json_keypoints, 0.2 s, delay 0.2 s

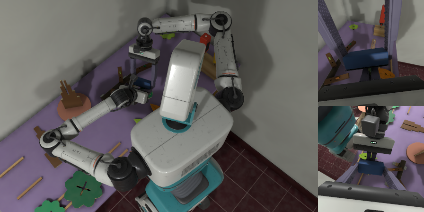R 395 -86 231, -33 30 -90, 88 44 -18, 89. L 386 -107 158, 21 -70 -69, -88 -44 18, 3. Base. Camera -269 353 1422, 38 -31 -87, -60 -80 2
{"right": {"points": [434.8, -121.4, 339.1, 347.4, -109.6, 241.2, 443.3, -62.0, 221.8]}, "left": {"points": [360.9, -23.8, 240.6, 376.2, -112.5, 160.3, 396.2, -102.4, 156.2]}, "base": [0.0, 0.0, 0.000]}

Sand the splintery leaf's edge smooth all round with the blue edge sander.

{"right": {"points": [426.8, -101.5, 350.2, 343.9, -88.9, 251.1, 431.0, -45.5, 233.2]}, "left": {"points": [361.6, -22.7, 243.4, 378.0, -111.0, 163.1, 395.9, -102.0, 159.4]}, "base": [0.0, 0.1, 0.000]}
